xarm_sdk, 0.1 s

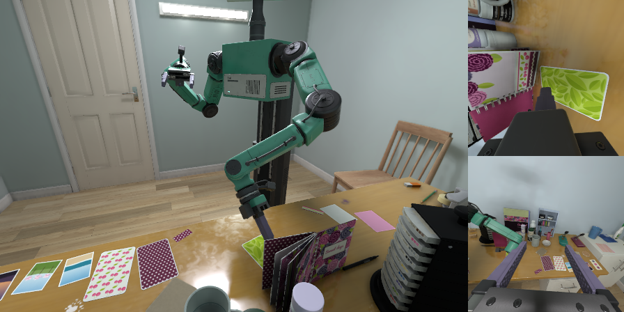R 381 -70 439, 58 78 -26, 81 -58 7, 80. L 401 374 41, 10 69 -72, -12 -71 -70, 0. Camera 788 608 482, -66 -66 -37, -71 71 0
right.set_servo_cartesian([380.7, -70.3, 439.0, 164.5, -74.6, 69.5])
right.set_gripper_position(850)
left.set_servo_cartesian([400.5, 373.7, 41.0, -135.8, 0.5, -9.0])
left.set_gripper_position(0)

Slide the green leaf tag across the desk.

right.set_servo_cartesian([380.5, -70.5, 438.9, 164.4, -74.7, 69.6])
left.set_servo_cartesian([400.0, 373.6, 37.2, -136.2, 0.3, -9.0])
